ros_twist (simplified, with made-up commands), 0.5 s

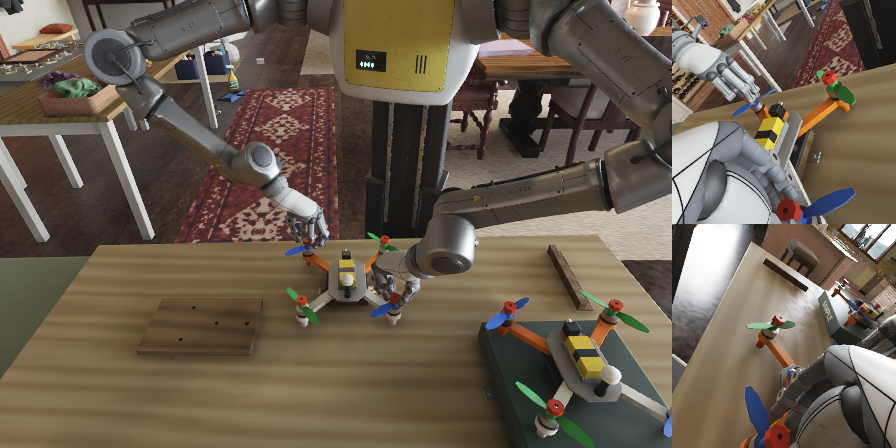R 274 -155 904, 2 1 -100, -2 100 0, 31, tips 15 27 134, 26 74 136, 7 74 135, -11 44 71. L 385 98 903, 1 0 -100, 42 91 0, 13, tips 16 -36 133, 25 -64 135, 6 -65 134, -11 -45 62. Base. Camera 976 221 1532, -74 -31 -59, -37 93 -3

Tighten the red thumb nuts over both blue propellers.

right_twist: {linear: {x: -0.001, y: 0.000, z: 0.000}, angular: {x: -0.02, y: 0.01, z: 1.95}}
right_gripper: {position: 0.031}
right_thumb: {thumb_x: 0.000, thumb_y: 0.000, thumb_z: 0.000}
right_index: {index_x: 0.000, index_y: 0.000, index_z: 0.000}
right_middle: {middle_x: 0.000, middle_y: 0.000, middle_z: 0.000}
right_ring: {ring_x: 0.000, ring_y: 0.000, ring_z: 0.000}
left_twist: {linear: {x: 0.002, y: -0.001, z: -0.001}, angular: {x: 0.01, y: -0.01, z: -1.95}}
left_gripper: {position: 0.001}
left_thumb: {thumb_x: -0.002, thumb_y: 0.002, thumb_z: 0.000}
left_index: {index_x: 0.000, index_y: 0.000, index_z: 0.000}
left_middle: {middle_x: 0.000, middle_y: 0.000, middle_z: 0.000}
left_ring: {ring_x: 0.000, ring_y: -0.002, ring_z: -0.002}
cmd_vel: {linear: {x: 0.000, y: 0.000}, angular: {z: 0.000}}
